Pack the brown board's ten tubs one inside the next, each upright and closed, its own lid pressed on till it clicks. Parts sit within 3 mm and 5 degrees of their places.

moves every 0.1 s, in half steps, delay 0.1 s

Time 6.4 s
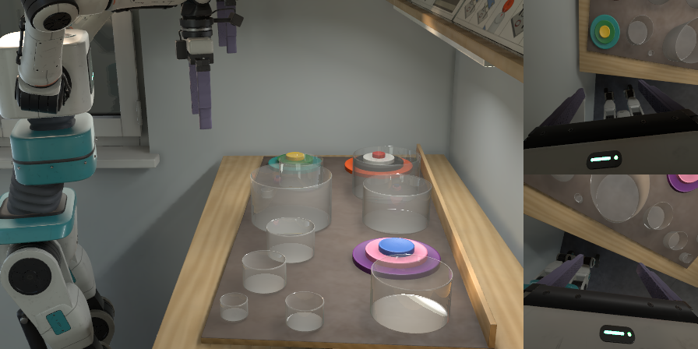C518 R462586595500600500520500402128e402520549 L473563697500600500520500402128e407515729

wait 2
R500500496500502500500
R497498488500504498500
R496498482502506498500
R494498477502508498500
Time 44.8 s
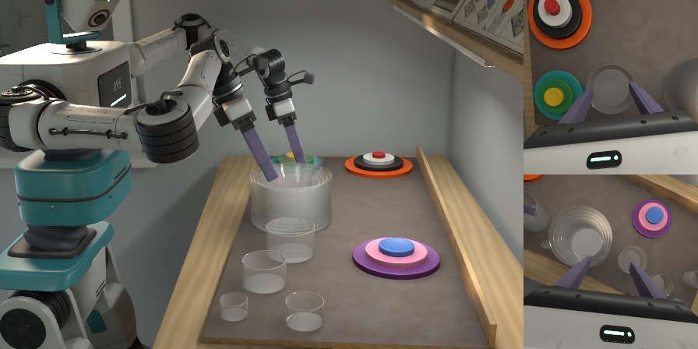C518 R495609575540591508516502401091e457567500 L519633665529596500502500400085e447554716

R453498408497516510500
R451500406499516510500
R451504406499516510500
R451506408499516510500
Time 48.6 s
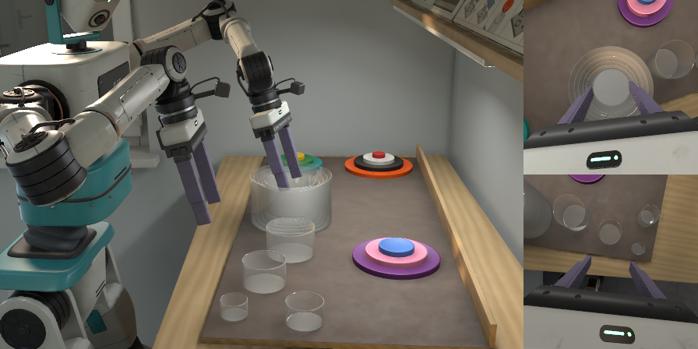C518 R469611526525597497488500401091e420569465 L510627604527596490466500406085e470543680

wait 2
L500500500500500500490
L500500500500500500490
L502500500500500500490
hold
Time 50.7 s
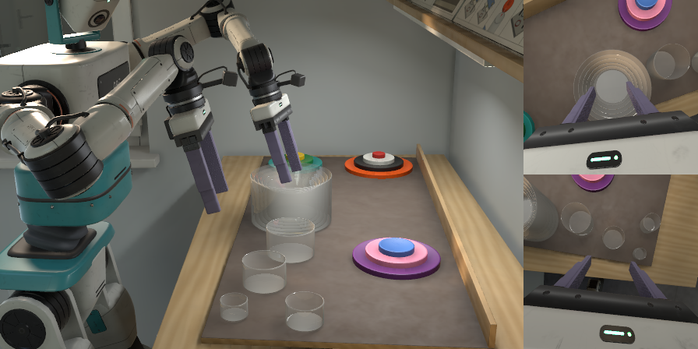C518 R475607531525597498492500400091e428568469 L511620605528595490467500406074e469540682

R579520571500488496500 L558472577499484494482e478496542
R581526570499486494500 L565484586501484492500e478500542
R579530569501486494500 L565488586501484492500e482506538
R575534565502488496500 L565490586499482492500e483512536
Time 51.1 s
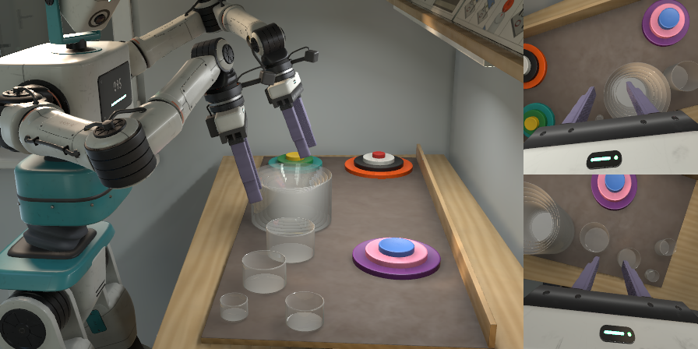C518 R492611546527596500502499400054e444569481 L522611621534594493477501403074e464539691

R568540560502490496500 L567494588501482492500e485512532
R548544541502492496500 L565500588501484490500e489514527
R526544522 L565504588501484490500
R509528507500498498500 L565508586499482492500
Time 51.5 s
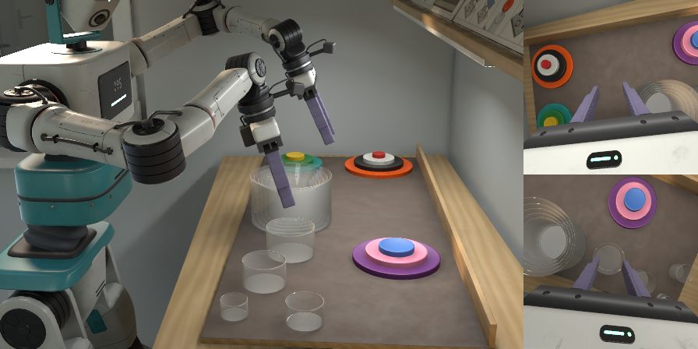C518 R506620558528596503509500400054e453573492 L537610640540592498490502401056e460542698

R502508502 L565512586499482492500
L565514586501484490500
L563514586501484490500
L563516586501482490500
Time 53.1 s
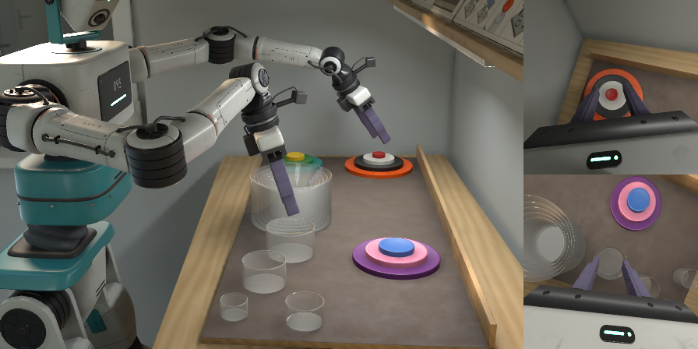C518 R507623559529596503510500401054e453575493 L577627696554583515527500404056e467560696

hold
R500516500
R502542500
R502558498
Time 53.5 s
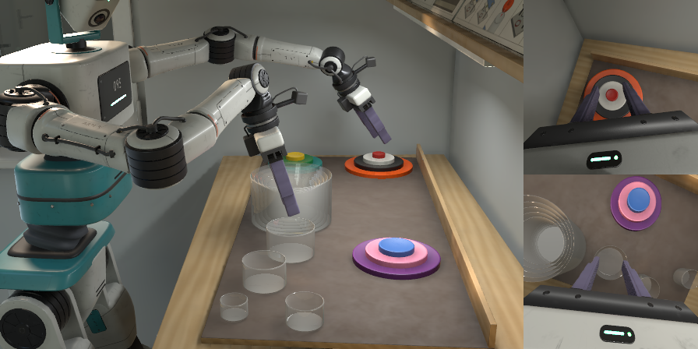C518 R507624559529596503510500401054e453575493 L578627696554583515527500404056e467560696

R502554500
R500544500
R500532500
R500518500502500500515
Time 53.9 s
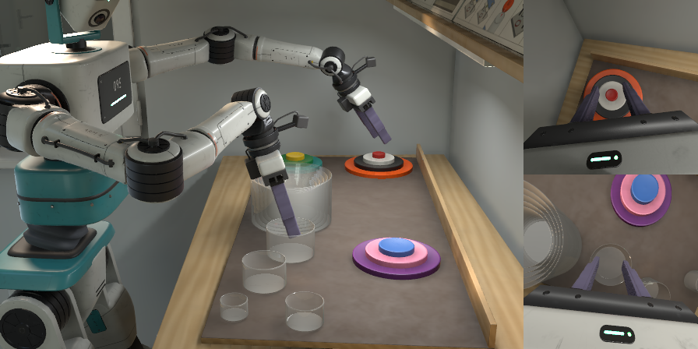C518 R508636559529596503510500401054e452581493 L578627696554583515527500404056e467560696

R500508500
hold
hold
hold
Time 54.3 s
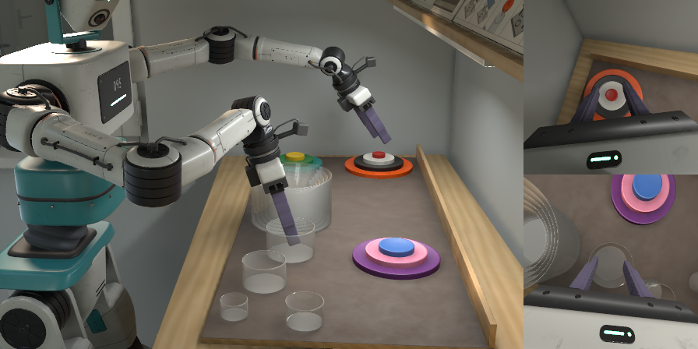C518 R508639559529596503510500401066e451582492 L578627696554583515527500404056e467560696

hold
R500488500
R500468502
R501444506500498500500
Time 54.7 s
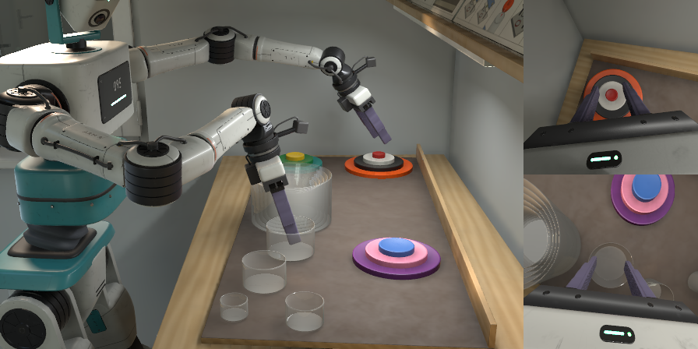C518 R508637559529596503510500401066e451581492 L578627696554583515527500404056e467560696

R499424512
R500410516498498500500
R502404518
R503408528500496500500
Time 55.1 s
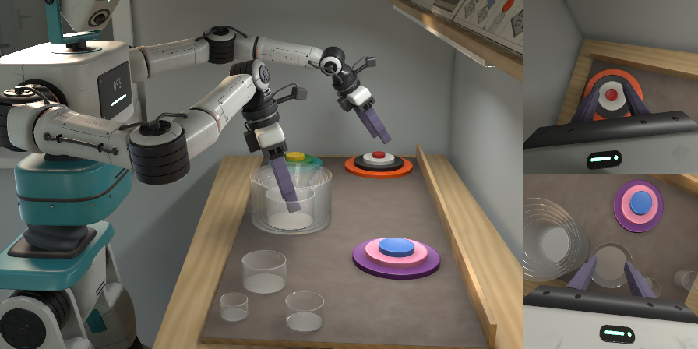C518 R508619562529596503512500401066e454574495 L578627696554583515527500404056e467560696

R503418546500492500500
R504440566500490500500
R506468586500488500500
R508486598500488500500
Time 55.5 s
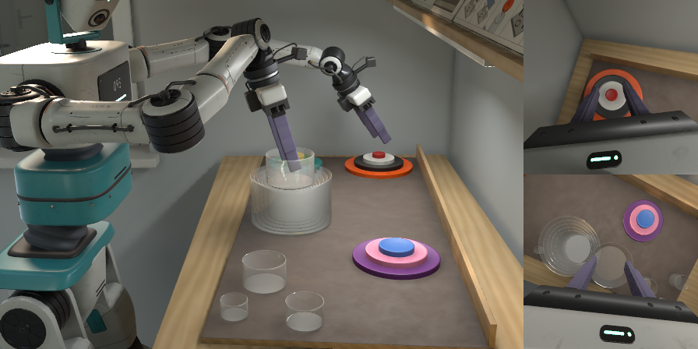C518 R509603574528596505518500402066e459564504 L578627696554583515527500404056e467560696

R506494600500486500500
R506500598500486498500
R507508592502486498500
R505520574502490498500
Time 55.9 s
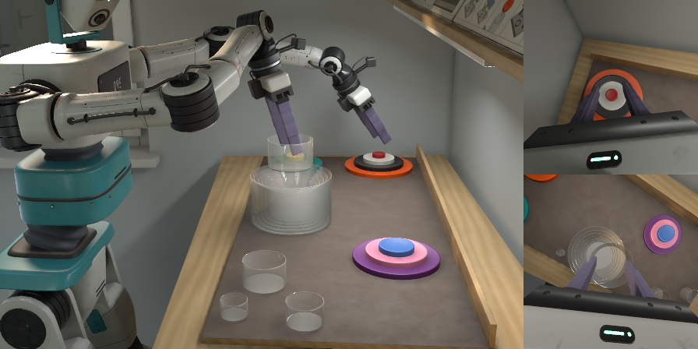C518 R510603596528596507528499404066e464560522 L578627696554583515527500404056e467560696

R502534544502494500500
R502530520
R500514504
hold
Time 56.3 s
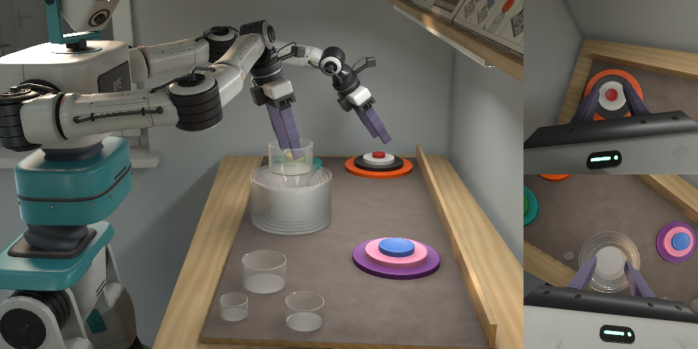C518 R511608604527596509532500405066e465562531 L578627696554583515527500404056e467560696

R500500500
hold
R500520500
R500554500
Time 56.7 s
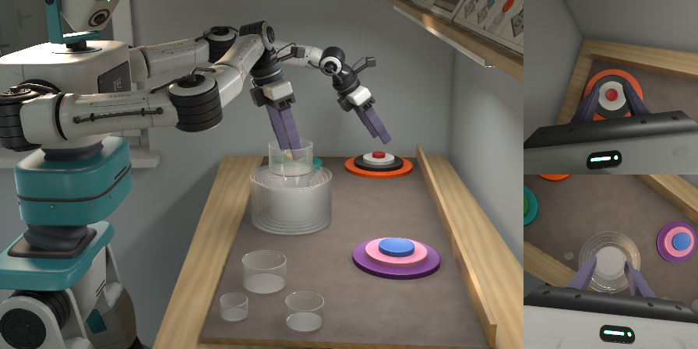C518 R510609605528596510532500405066e465563530 L578627696554583515527500404056e467560696

R502574498e501546492
R502572498
R500564500
R498554502
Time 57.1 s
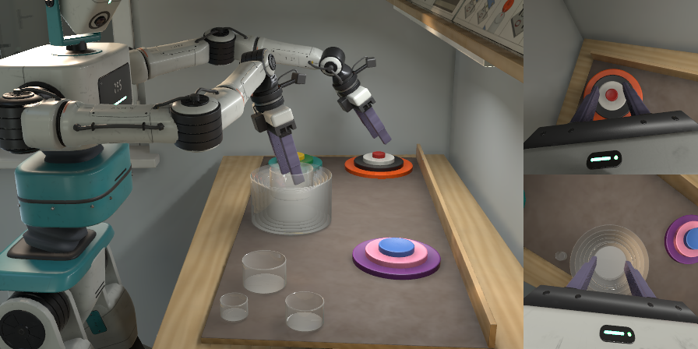C518 R511624604527596510532500405066e465571529 L578627696554583515527500404056e467561696

R500544500
R500534498
R500520500
hold
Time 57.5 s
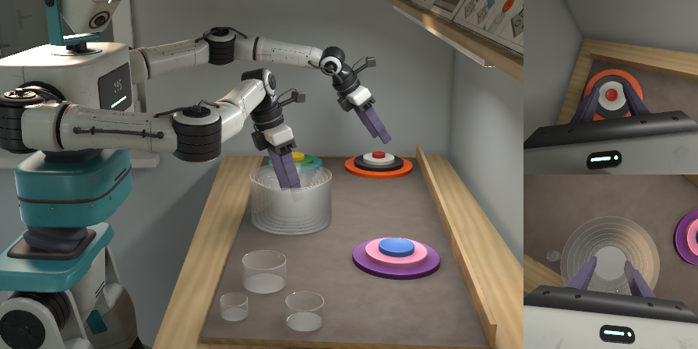C518 R511633604527596510532500405066e465576528 L578627696554583515527500404056e467561696

hold
R500500500500500500490
R500500500500500500490
R500502500500500500490
hold
R500500500
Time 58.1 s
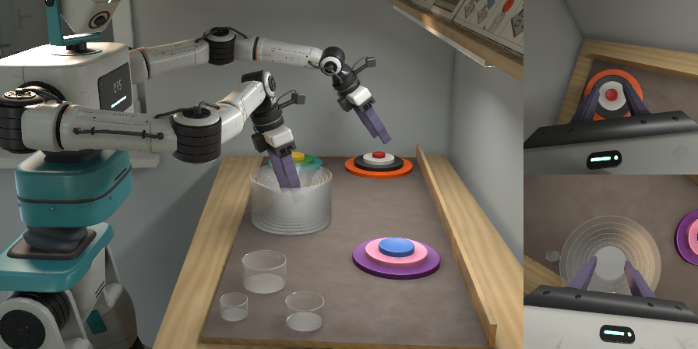C518 R511634604528596510532500405057e465576528 L578627696554583515527500404056e467561696

R500500500500500500510
hold
hold
R500500500500500500490
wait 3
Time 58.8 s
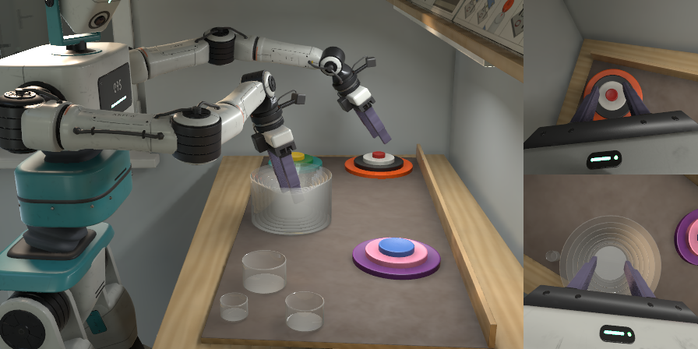C518 R511634604528596510532500405065e465576528 L578627696554583515527500404056e467561696

hold
hold
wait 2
R500478500
R500454500
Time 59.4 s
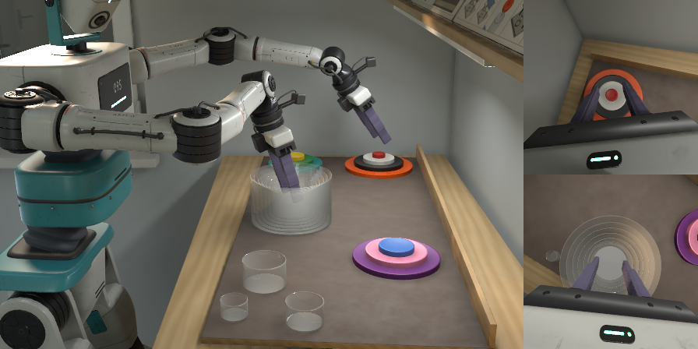C518 R511634604528596510532500405055e465576528 L578627696554583515527500404056e467561696

R500430498
R497416490
R492428461498506500500
R485452427498512500483
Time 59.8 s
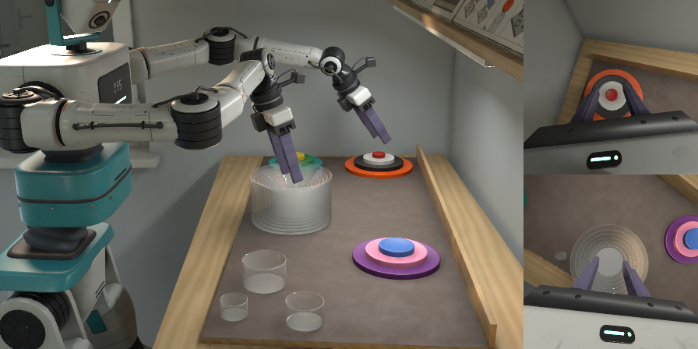C518 R510620604528596510532501405055e465569528 L578627696554583515527500404056e467561696

R479470408500514500500e484496419
R478484400500516500500e480508418
R478492400500516502500
R476496400500516502500
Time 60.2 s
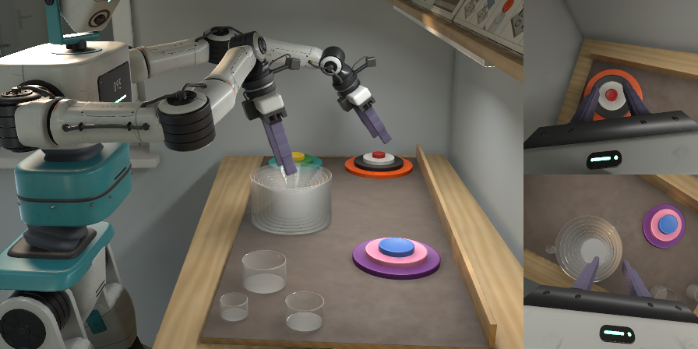C518 R506612585529595507522500402050e462567512 L578627696554583515527499404056e467560696

R476502398498516502500
R478508398498516500500
R478514400498516500500
R476518402500516502500
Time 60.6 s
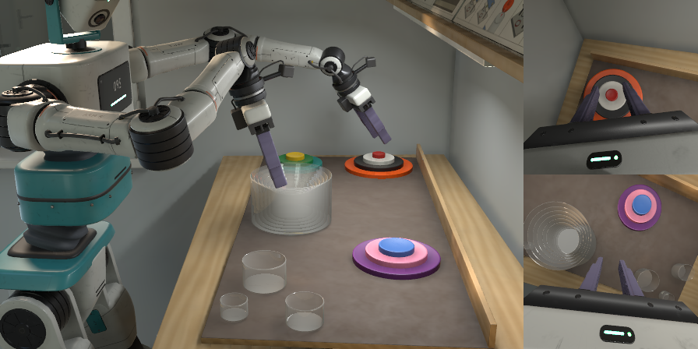C518 R501612562530595503510500400038e453569494 L578627696554583515527499404056e467560696

R476522402500514502500
R478526402498514502500
R481530407498514500500
R482534417500514500500
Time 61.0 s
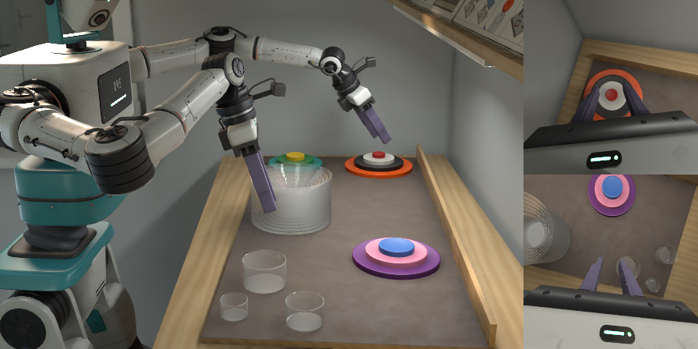C518 R496616540529596500498500400038e440572478 L578627696554583515527499404056e467560696

R486538443500510500500
R493540471
R497526488498502502500
hold
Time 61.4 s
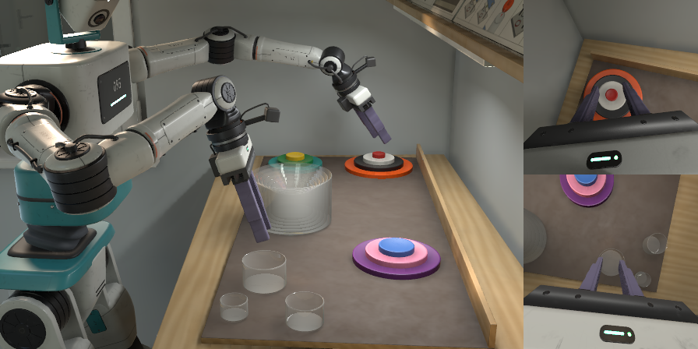C518 R493625527530595498491501400038e429575470 L577627696554583515527499404056e467560696

R500500500
hold
R500504500
R502522500
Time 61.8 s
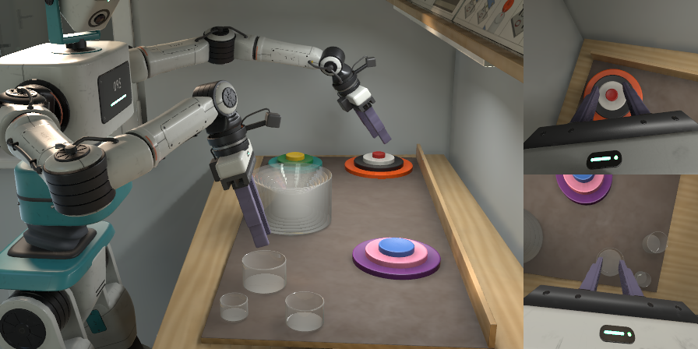C518 R493626527529596497491500400038e429576470 L578627696554583515527500404056e467560696

R502542500
R502544500
R500540500
R498530500
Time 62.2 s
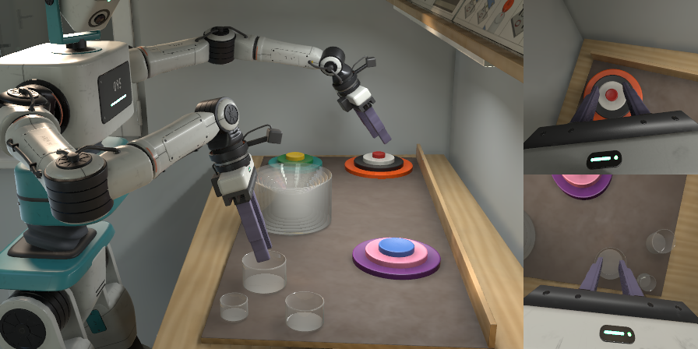C518 R493634527529596497491500400038e429578470 L578627696554583515527500404056e467560696

R500520500500500498514
R500510500
hold
hold
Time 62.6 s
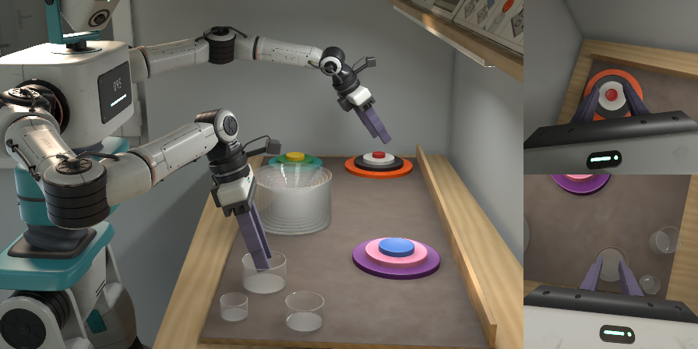C518 R493638527529596497491500400042e428580470 L578627696554583515527500404056e467560696

hold
hold
R500496500
R501480506
R503460514500498500500
